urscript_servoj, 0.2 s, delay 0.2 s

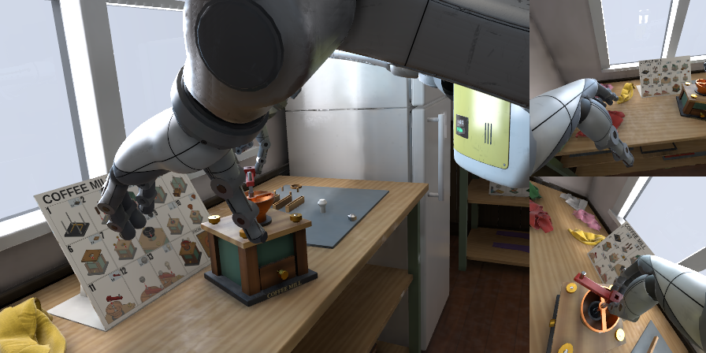R joints 87 68 -76 122 -117 73 -102, 551 -158 263, 1 1 -100, 100 3 1, 18, tips 16 32 134, 25 67 135, 7 67 135, -11 46 60. L joints 23 80 0 105 111 -67 12, 583 420 342, -9 -50 -86, -94 33 -10, 104, tips 9 10 133, 25 -112 135, 6 -113 135, -11 -113 131. Torso joints 750. Base. Camera 514 845 473, 0 -97 -23, -100 2 -8
servoj([1.5124, 1.1783, -1.3213, 2.1380, -2.0418, 1.2825, -1.7790]) # right
rq_move(210) # right
set_thumb([0.016, 0.032, 0.134]) # right
set_index([0.025, 0.067, 0.135]) # right
set_middle([0.007, 0.067, 0.135]) # right
set_ring([-0.011, 0.046, 0.060]) # right
servoj([0.3945, 1.3942, -0.0005, 1.8292, 1.9289, -1.1703, 0.2144]) # left
rq_move(0) # left
set_thumb([0.009, 0.010, 0.133]) # left
set_index([0.025, -0.112, 0.135]) # left
set_middle([0.006, -0.113, 0.135]) # left
set_ring([-0.011, -0.113, 0.131]) # left
set_torso([0.750])
set_base([0.000, 0.000, 0.0000])

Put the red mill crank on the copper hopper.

servoj([1.4966, 1.1880, -1.3211, 2.1431, -2.0572, 1.2560, -1.7855]) # right
rq_move(246) # right
set_thumb([0.017, 0.056, 0.125]) # right
set_index([0.024, 0.053, 0.131]) # right
set_middle([0.006, 0.055, 0.130]) # right
set_ring([-0.011, 0.045, 0.061]) # right
set_base([0.000, 0.000, 0.0003])
